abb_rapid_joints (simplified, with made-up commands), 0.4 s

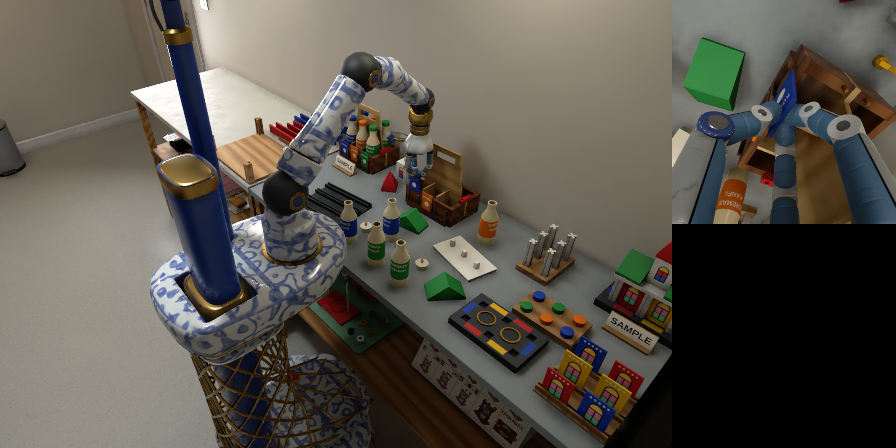R joints -1 41 8 86 -8 55 12, 581 55 129, -2 -1 -100, 100 0 -2, 0, tips 0 -10 147, 6 5 146, -5 5 146. Torso joints 593. Base. Camera -421 -855 947, 47 64 -60, 79 -62 -4
MoveAbsJ [-0.7,41.1,8.4,85.9,-7.5,54.8,11.6], v10, fine, tool0;
g_MoveTo 0.4;
Set_thumb [0.0,-10.1,146.6];
Set_index [5.6,4.5,146.1];
Set_middle [-5.4,4.7,146.0];
Set_torso [593.3];
Set_base [0.0,0.0,0.0];

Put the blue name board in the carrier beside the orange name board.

MoveAbsJ [-0.8,41.9,8.3,86.1,-7.6,53.7,11.7], v30, fine, tool0;
g_MoveTo 0.0;
Set_thumb [0.0,4.1,139.0];
Set_index [-9.1,-4.7,135.3];
Set_middle [9.5,-5.3,135.1];
Set_base [0.0,-0.1,0.0];
